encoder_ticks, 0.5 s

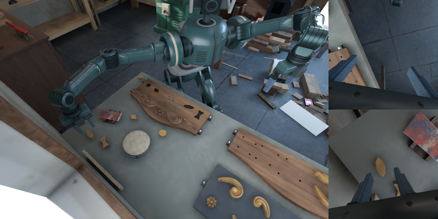R joints 25 98 -22 56 94 -98 -52, 276 -731 69, -1 1 -100, -26 97 1, 46. L joints 122 24 -100 80 118 -99 55, 480 103 201, 0 0 -100, 0 100 0, 110. Torso joints 246. Base. Camera 771 -518 697, -57 20 -79, 37 93 -3
2331,3161,1802,2683,3116,938,1458,46,3438,2319,913,2954,3393,923,2679,110,246,0,0,2048

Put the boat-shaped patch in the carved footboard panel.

2326,3147,1799,2674,3108,954,1448,46,3438,2319,913,2953,3393,923,2679,110,246,0,0,2048
